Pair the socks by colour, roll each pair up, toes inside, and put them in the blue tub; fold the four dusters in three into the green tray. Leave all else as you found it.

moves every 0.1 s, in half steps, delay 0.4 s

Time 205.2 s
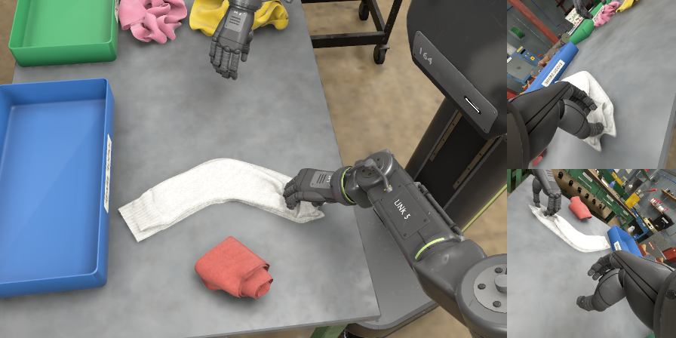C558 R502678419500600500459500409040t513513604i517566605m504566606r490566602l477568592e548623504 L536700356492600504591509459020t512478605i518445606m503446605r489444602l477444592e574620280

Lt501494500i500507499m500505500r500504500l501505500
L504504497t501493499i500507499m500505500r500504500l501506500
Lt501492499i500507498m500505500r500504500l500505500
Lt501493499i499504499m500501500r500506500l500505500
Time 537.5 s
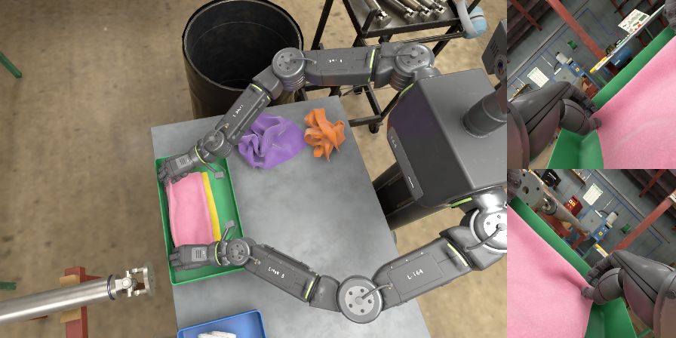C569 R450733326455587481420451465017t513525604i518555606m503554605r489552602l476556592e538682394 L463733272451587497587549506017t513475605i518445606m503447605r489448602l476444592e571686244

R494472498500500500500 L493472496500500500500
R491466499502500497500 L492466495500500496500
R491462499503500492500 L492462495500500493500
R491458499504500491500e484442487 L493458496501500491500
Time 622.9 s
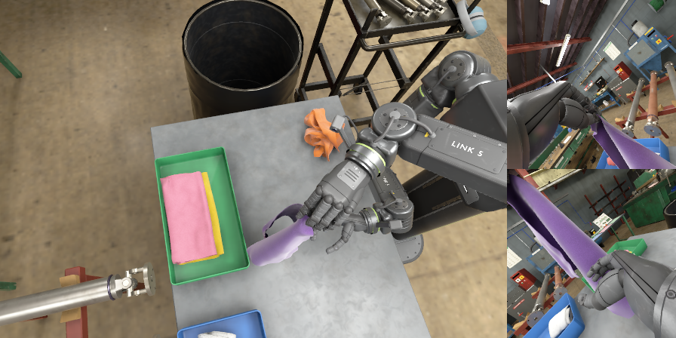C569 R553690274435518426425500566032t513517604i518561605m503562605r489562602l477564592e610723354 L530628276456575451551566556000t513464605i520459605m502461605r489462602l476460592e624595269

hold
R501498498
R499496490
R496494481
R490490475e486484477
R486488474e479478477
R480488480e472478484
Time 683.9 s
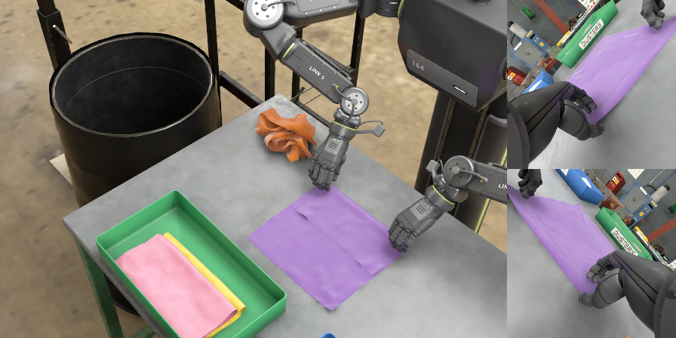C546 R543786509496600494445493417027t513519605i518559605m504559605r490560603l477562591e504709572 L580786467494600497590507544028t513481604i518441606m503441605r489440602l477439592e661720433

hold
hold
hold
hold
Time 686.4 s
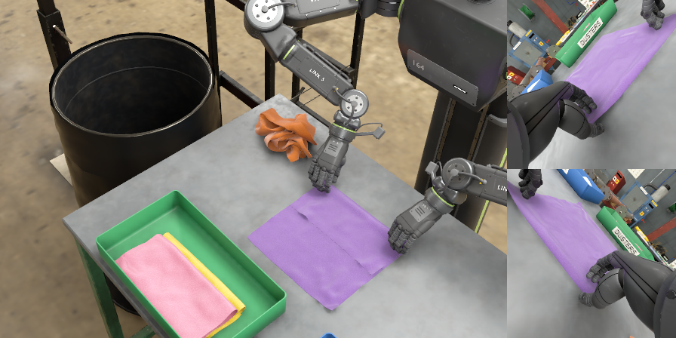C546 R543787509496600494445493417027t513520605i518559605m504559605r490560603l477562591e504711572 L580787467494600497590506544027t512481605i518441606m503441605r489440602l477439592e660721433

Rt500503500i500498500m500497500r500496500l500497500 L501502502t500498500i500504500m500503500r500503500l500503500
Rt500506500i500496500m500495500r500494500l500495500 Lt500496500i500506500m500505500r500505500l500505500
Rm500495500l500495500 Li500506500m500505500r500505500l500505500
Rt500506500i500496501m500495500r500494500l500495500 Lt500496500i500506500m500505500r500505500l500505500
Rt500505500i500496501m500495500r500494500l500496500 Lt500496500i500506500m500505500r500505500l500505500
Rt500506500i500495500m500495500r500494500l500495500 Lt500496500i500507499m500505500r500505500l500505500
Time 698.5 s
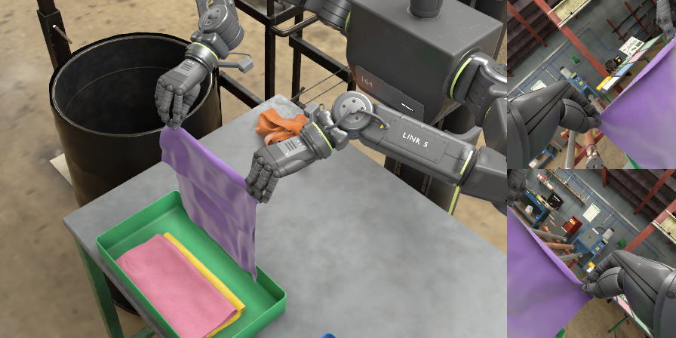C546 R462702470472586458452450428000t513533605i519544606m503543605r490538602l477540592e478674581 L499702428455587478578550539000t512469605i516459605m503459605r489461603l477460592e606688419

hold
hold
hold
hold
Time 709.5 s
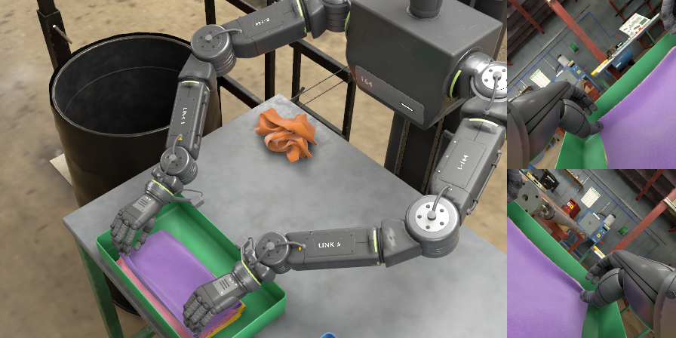C546 R433775452468586460446449433020t512523604i518556605m503556605r489556602l477558592e476722554 L470775411457586474573551545020t513477604i518445605m503444605r489444602l477443592e579729431

R503458501508498493500 L503458501505500493500
R509456508509498492500 L510458506507502489500
R514456517513498490500e493432504 L520458511508502486500
R521456525515498489500e492424507 L528454516509502483500
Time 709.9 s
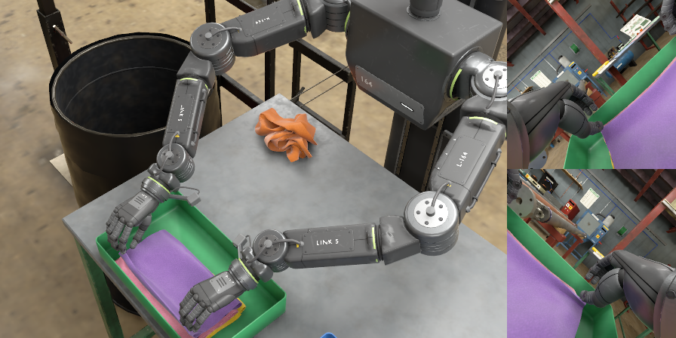C546 R431771452468586460446449433020t512523604i518556605m503556605r489556602l477558592e475719554 L468771410457586474574551545020t513477604i518444605m503444605r489444602l477443592e579727431

R524452530518498487500 L534450520511502482500
R528448533520496486500 L537448520511504480500
R527448535519496485500 L537448520513504479500
R525452532517496486500 L534452520511504480500e510450490
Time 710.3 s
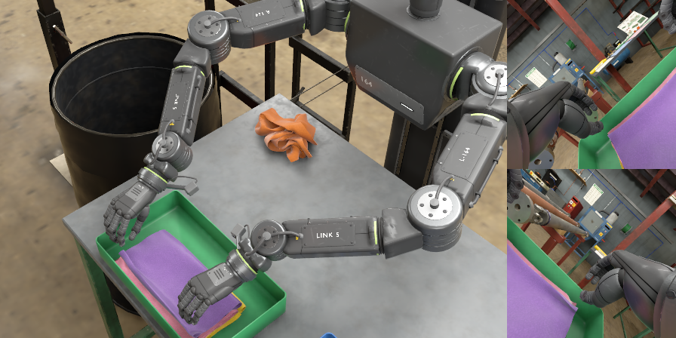C546 R432764452472589465445455430020t512523604i518556605m503556605r489556602l477558592e474711554 L470765410462590477577545546020t513477604i518444605m503444605r489444602l477443592e579720429

R523460528515498487500 L530460517509504483500e511454491
R517474518511498491500 L521474513506502490500e502470496
Re503486498
hold
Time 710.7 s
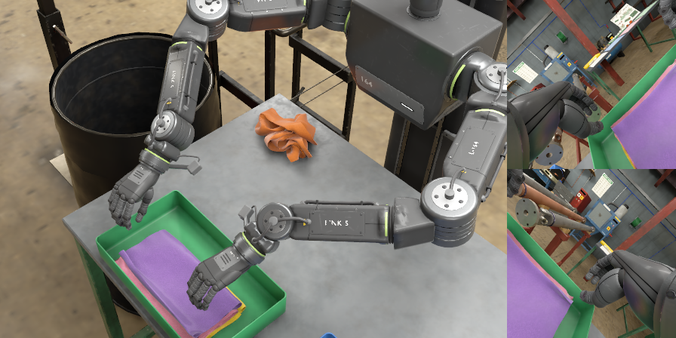C546 R436756458479594474443466425020t512523604i518556605m503556605r489556602l477558592e473697557 L475757414471594484582533547020t513477604i518444605m503444605r489444602l477443592e582712425

L503498501502500499500
hold
hold
hold
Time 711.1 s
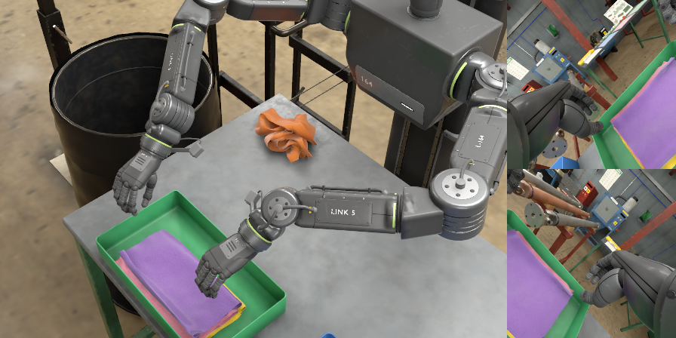C546 R439751462485597480442475422020t512523604i518556605m503556605r489556602l477558592e474689558 L479751416478597488584525548020t513477604i518444605m503444605r489444602l477443592e584706424

B499500500
B492499500
B479498500
R506494506 B465497500
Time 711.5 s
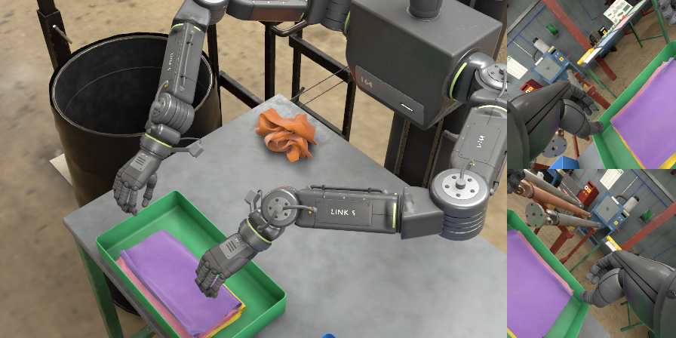C546 R439751462485597480443475422020t512523604i518556605m503556605r489556602l477558592e474689558 L480751416478597489584524548020t513477604i518444605m503444605r489444602l477443592e584706424

B452495501
B443494501
B439494501
B440495500
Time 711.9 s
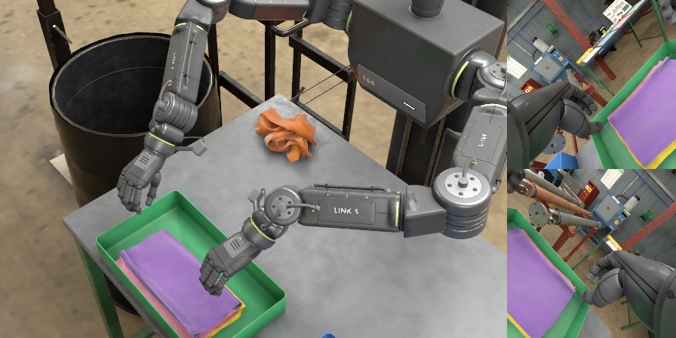C546 R442752465486597481442476422020t512523604i518556605m503556605r489556602l477558592e477689561 L483753419479597489585524548020t513477604i518444605m503444605r489444602l477443592e587706427

B445495500
B454495500
B465496501
B480498501
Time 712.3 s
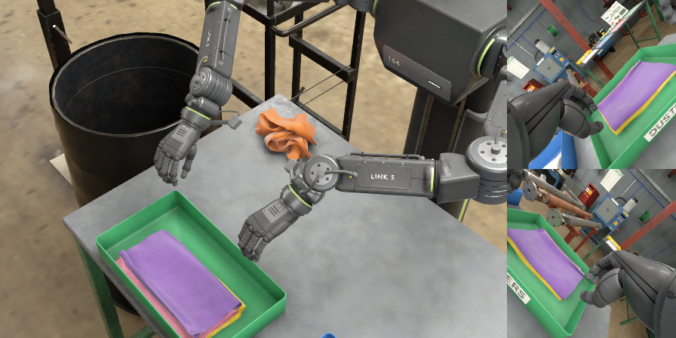C546 R460751483485597480443475422020t512523604i518556605m503556605r489556602l477558592e492689578 L501751438478597488584525548020t513477604i518444605m503444605r489444602l477443592e603705443

hold
hold
hold
hold
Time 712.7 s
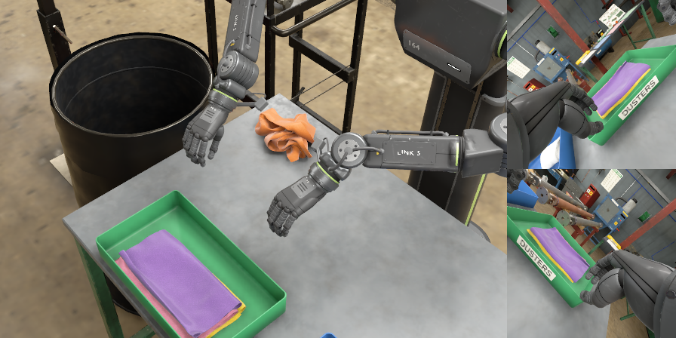C546 R473751497485597480443475422020t512523604i518556605m503556605r489556602l477558592e507689593 L513751452478597488584525548020t513477604i518444605m503444605r489444602l477443592e617706459

hold
hold
hold
hold
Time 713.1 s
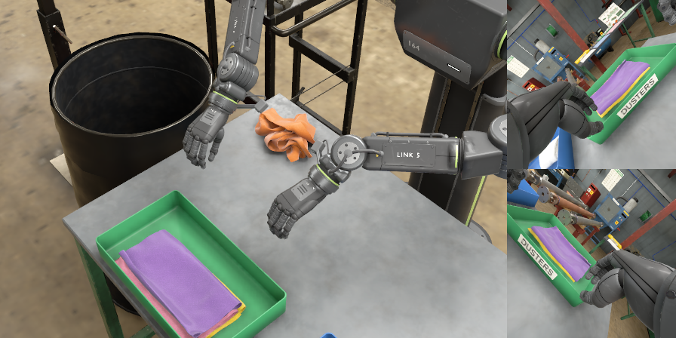C546 R472752495486597480443476422020t512523604i518556605m503556605r489556602l477558592e507689593 L512752450479597489584524548020t513477604i518444605m503444605r489444602l477443592e617706459

hold
hold
hold
R512494525505498497500t500495500i500505500m500505500r500506500l500505500 L514498517501508497500t500505500i500495500m500495500r500495500l500495500
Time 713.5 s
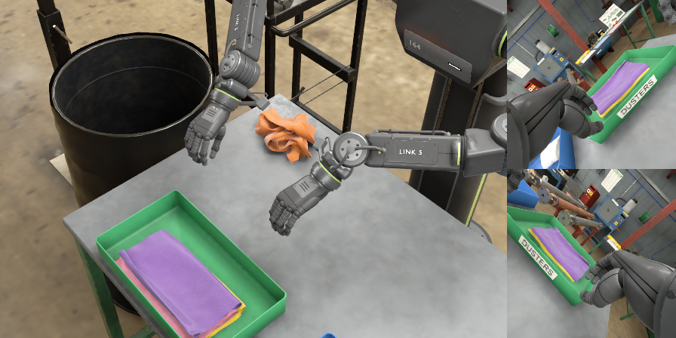C546 R473751496485597480443475422020t512523604i518556605m503556605r489556602l477558592e507689593 L513751451478597489584524548020t513477604i518444605m503444605r489444602l477443592e618706459

R522492547510496494500t500493500i500507500m500507500r500507500l500507500e494498538 L527500531502516495500t500507500i500493500m500493500r500493500l500493500
R531488570514492492500 L537500546502522492500
R536486580515490489500 L544498553502526492500
R540488590518490487500 L547498563504530491500
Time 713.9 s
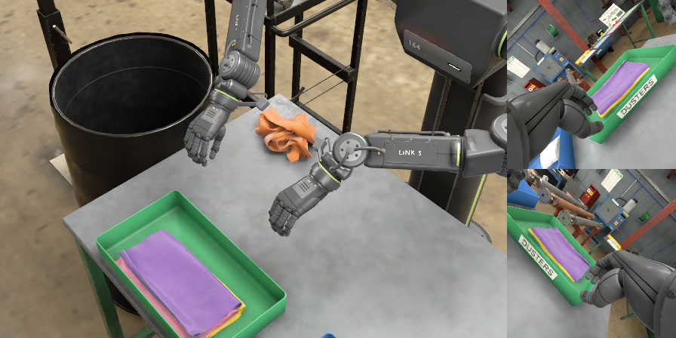C546 R473751496485597480443475422021t512523604i518556605m503556605r489556602l477558592e507689593 L513751451479597489584524548020t513477604i518444605m503444605r489443602l477442592e618706459

R542492598522490485500 L550502568503532489500
R545494603523488484500e504500585 L551504574505534488500e526486490
R548496609523488484500 L550504580504536486500
R550498612523486484500 L551504586504538486500
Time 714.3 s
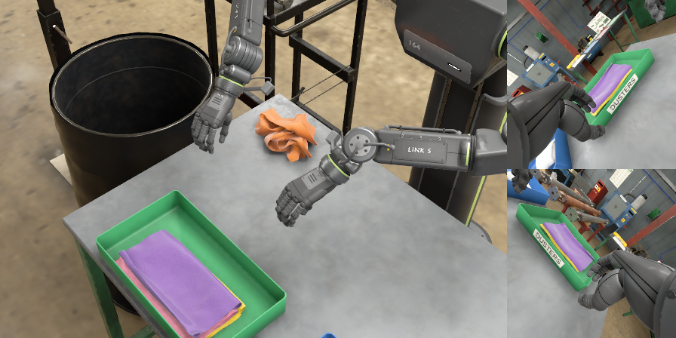C546 R477750508491599487445484418034t512516604i518563605m503563605r489563602l477565592e506687602 L519752458481598492591520537033t513484604i518438605m503438605r489437603l477436592e622705457

R551502614524486486500 L551506590503540485500
R552506611524486486500 L550510591501538486500
R552512611524486489500 L546514593501538486500
R550518608522484490500 L542518594499536487500e489492504
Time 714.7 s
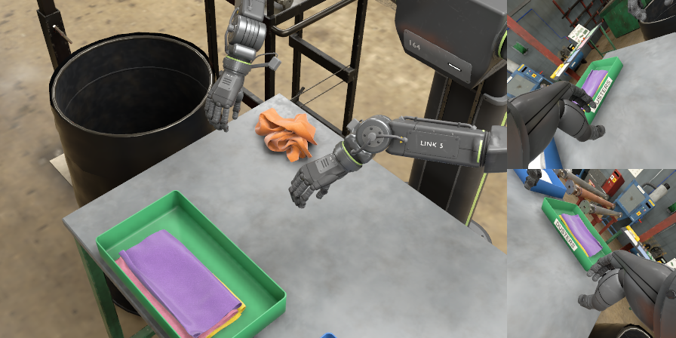C546 R485749526499600499450499413034t512516604i518563605m503563605r489563602l477565592e507686617 L527752471487599497597514518034t513484604i518437605m503437605r489437603l477436592e628703455

R547524602520486491500 L539522593499536487500
R543526595520486491500 L534522589499534487500
R541526589520488491500 L531520583499530487500
R538526580518488492500 L527520576500526488500
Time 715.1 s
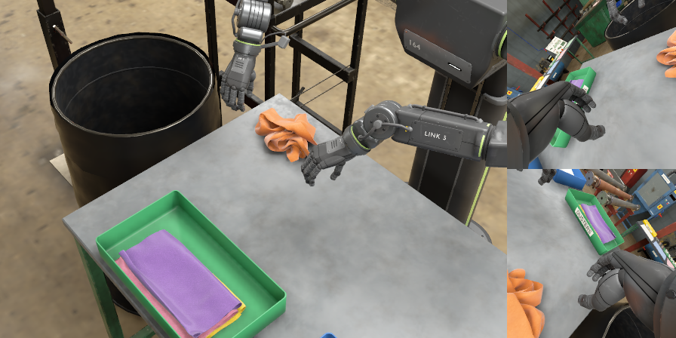C546 R493750545505599513458514410034t512516604i518563605m503563605r489563602l477565592e510689632 L536754487494600499600506496034t513484604i518437605m503437605r489437603l477436592e629702454

R534524568515490494500 L524518567500522491500
R523516544 L517512546502516495500
hold
hold
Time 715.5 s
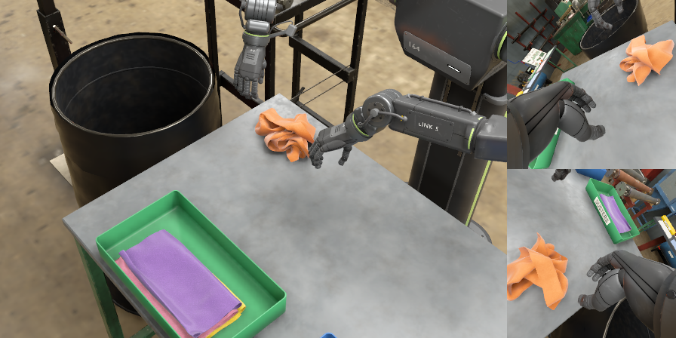C546 R501755562508597524466525409034t512516604i518563605m503563605r489563602l477565592e515696645 L541758502502600498597498477034t513484604i518437605m503437605r489437603l477436592e626701456

R504500500502500499500 L503500501
L503500501500500500500
R503498501
hold
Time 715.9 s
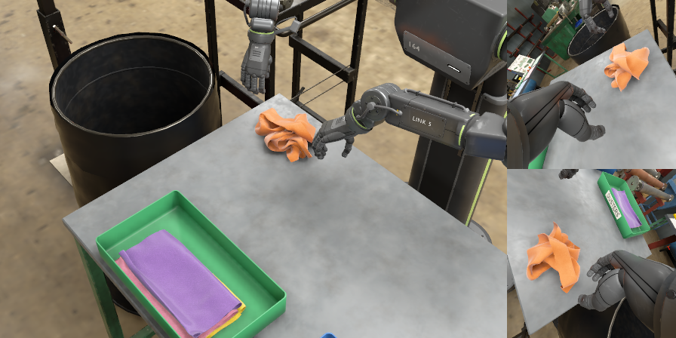C546 R504758569509595529469530410034t512516604i518563605m503563605r489563602l477565592e518700651 L544760509505600498595495468034t513484604i518437605m503437605r489437603l477436592e622702457

L503500501503496501500t500499500i500502500m500501500r500504500l500504500
L499502503508490502500t500494500m500502500
L498506505513484502500t500497500r500502500l500500499
L498508508517480502500t500498500r500501500l500501500
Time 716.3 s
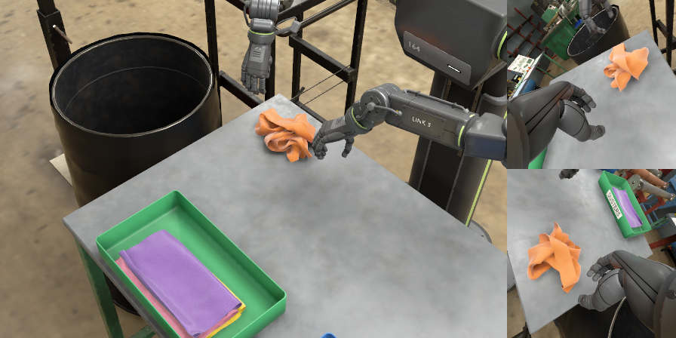C546 R504758569510595529470531410034t512516604i518563605m503563605r489563602l477565592e518699651 L544760509505600499595495468034t513484604i518437605m503437605r489437603l477436592e622702457

L497508511520476503500t500493498i500504499m500503499
L495510512521474504500t500499500i500499500m500501500
L495510512524472505500t500495499i500502500m500502500
L496512514525470504500t500503501i500500501
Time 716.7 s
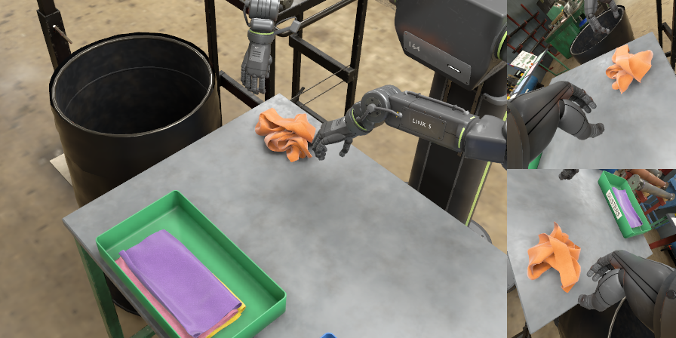C546 R504758569510595529469531410034t512516604i518563605m503563605r489563602l477565592e518699651 L543761510504600504596497474028t513480604i518439605m503439605r489440602l477438592e622703457

L498512513528468505500t500499500i500501500
L496512514528466505500t500504501
L497514515528466505500
L495514516528466505500
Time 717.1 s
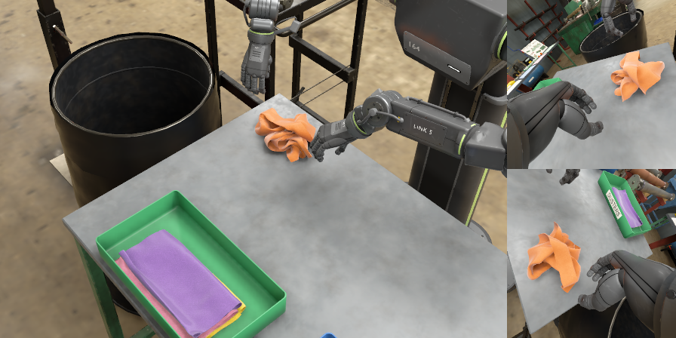C546 R504758569510595529469531410034t512516604i518563605m503563605r489563602l477565592e518699651 L542762513501599517599501489023t513476604i518441605m503441605r489440602l477440592e623708456

L495514516529466507500t500501500
L495514516529464507500
L495516516529464507500e510554510
L495516516528464505500
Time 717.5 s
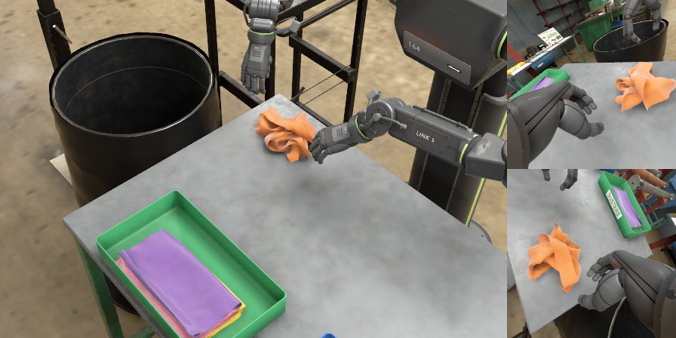C546 R504758569510595529469531410034t512516604i518563605m503563605r489563602l477565592e518699651 L540765516492594534599504512026t513480605i518441605m503442605r489440602l477440592e626718456

L495516516528466505500
L497514515528468505500
L498514517526468506500
L498512517525470504500
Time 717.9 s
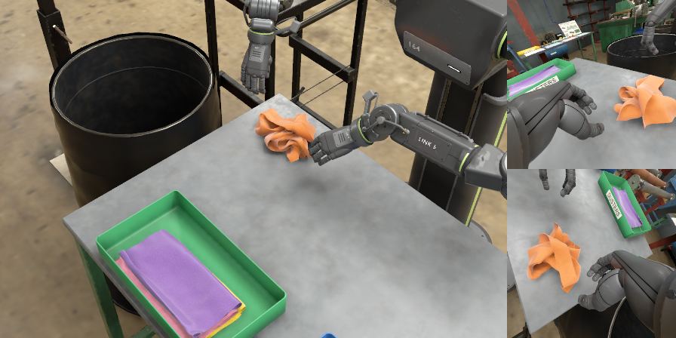C546 R504758569510595529469531410034t512516604i518563605m503563605r489563602l477565592e518699651 L539768519481586547594503533026t513480605i518441605m503442605r489440602l477440592e628727458

L497512515524472505500
L498512513521474504500
L498510513521476504500
L500510512518478504500
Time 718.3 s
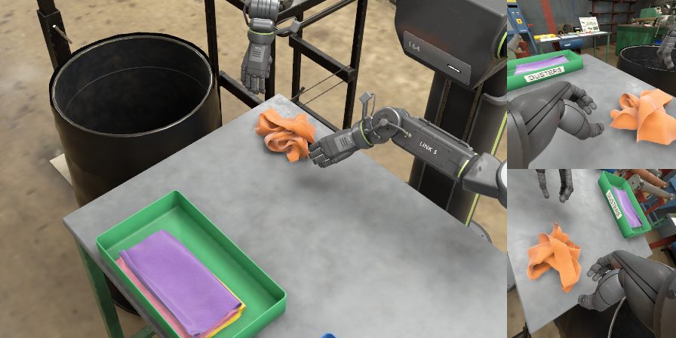C546 R504758569510595529469531410034t512516604i518563605m503563605r489563602l477565592e518699651 L537769522470578555587499549026t513480605i518441605m503442605r489440602l477440592e629734460

L500506509515482503500e502526515
L500504504
hold
hold
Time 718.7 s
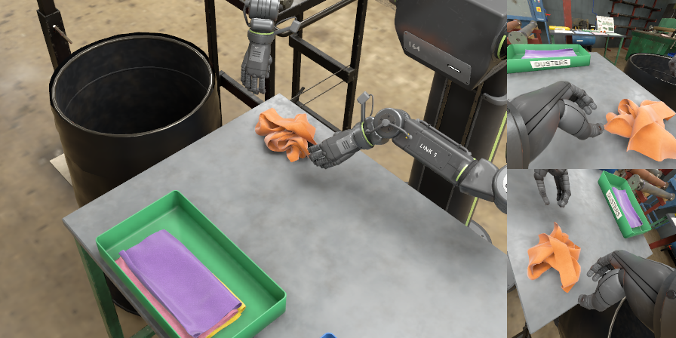C546 R504758569510595529469531410034t512516604i518563605m503563605r489563602l477565592e518699651 L536771524460570559579493561026t513480605i518441605m503442605r489440602l477440592e630743464

hold
L499506507
L494514515
L489524520
L486528524498500501500
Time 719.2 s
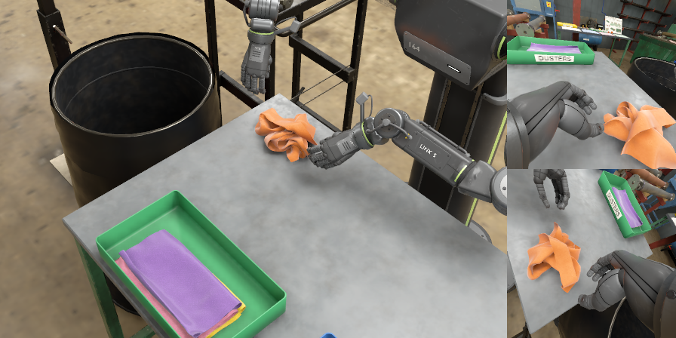C546 R504758569510595529469531410034t512516604i518563605m503563605r489563602l477565592e518700651 L536772525456567560575491566026t513480605i518441605m503442605r489440602l477440592e631746466

L484530525
L485530527
L488528523
L490524519
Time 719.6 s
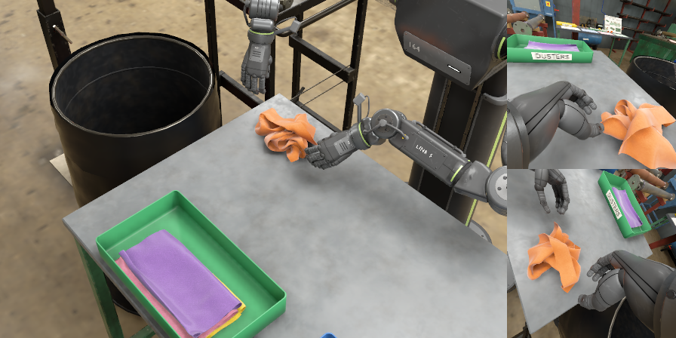C546 R504758569510595529469531410034t512516604i518563605m503563605r489563602l477565592e518700651 L534775528456567560575491566026t513480605i518441605m503442605r489440602l477440592e629748468

L494516513501498502500
hold
hold
L502498499500500500500
